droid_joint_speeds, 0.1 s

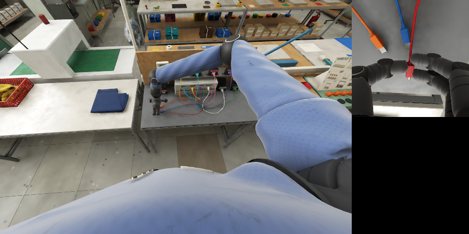R joints 82 10 -115 89 -57 -8 -9, 707 121 41, 3 12 -99, -100 4 -3, 5, tips 0 -16 158, 15 9 159, -15 15 159. Torso joints 877. Base. Camera 127 -7 877, 52 -3 -85, -6 -100 0

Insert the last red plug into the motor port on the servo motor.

[0.00, 0.09, 0.16, 0.00, -0.15, -0.07, 0.66, 1.00, 0.000, 0.000, 0.000, 0.000, 0.000, 0.000, 0.000, 0.000, 0.000, 0.000, 0.000, 0.000, 0.00]
